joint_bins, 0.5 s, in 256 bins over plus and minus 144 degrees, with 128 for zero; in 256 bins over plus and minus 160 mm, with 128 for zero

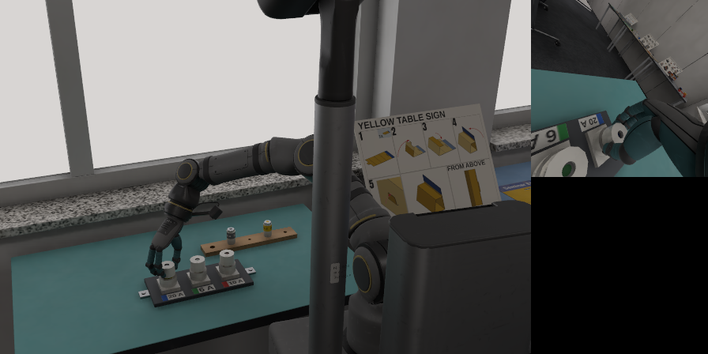R joints -6 58 48 70 -3 62 -88, 415 355 57, 0 -1 -100, -56 83 -1, 25, tips 13 20 104, 19 58 105, 4 58 105. Torso joints 494. Base. Camera -775 436 792, 89 -23 -40, -25 -97 -1

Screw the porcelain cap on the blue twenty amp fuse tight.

113 108 108 150 135 95 171 33 128 131 125 128 126 127 128 126 127 128 128 128 128
